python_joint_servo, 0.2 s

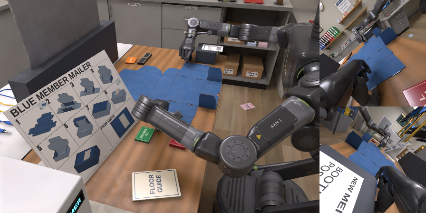R joints 71 49 -55 59 119 -89 -84, 542 -306 7, 0 24 -97, 0 97 24, 30, tips 16 15 107, 16 78 107, 6 43 74, -10 40 66, -22 39 60. L joints 65 48 -51 76 114 -80 -71, 523 224 6, 0 -24 -97, 0 97 -24, 30, tips 16 -16 107, 16 -78 107, 6 -43 74, -10 -40 66, -22 -39 60. Torso joints 221. Base. Camera 300 948 637, 25 -77 -59, -95 -31 0
right.servo_j([1.240, 0.854, -0.968, 1.031, 2.079, -1.555, -1.473])
right.gripper.move(0.030)
right.move_thumb(0.016, 0.015, 0.107)
right.move_index(0.016, 0.078, 0.107)
right.move_middle(0.006, 0.043, 0.074)
right.move_ring(-0.010, 0.040, 0.066)
right.move_little(-0.022, 0.039, 0.060)
left.servo_j([1.135, 0.835, -0.896, 1.329, 1.993, -1.402, -1.237])
left.gripper.move(0.030)
left.move_thumb(0.016, -0.016, 0.107)
left.move_index(0.016, -0.078, 0.107)
left.move_middle(0.006, -0.043, 0.074)
left.move_ring(-0.010, -0.040, 0.066)
left.move_little(-0.022, -0.039, 0.060)
torso.move(0.221)
base.move(0.000, 0.000, 0.000)

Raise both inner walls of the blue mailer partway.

right.servo_j([1.232, 0.850, -0.967, 1.049, 2.075, -1.540, -1.462])
right.move_thumb(0.016, 0.016, 0.107)
left.servo_j([1.130, 0.826, -0.898, 1.336, 1.984, -1.389, -1.228])
left.move_thumb(0.016, -0.015, 0.107)
left.move_little(-0.021, -0.039, 0.060)
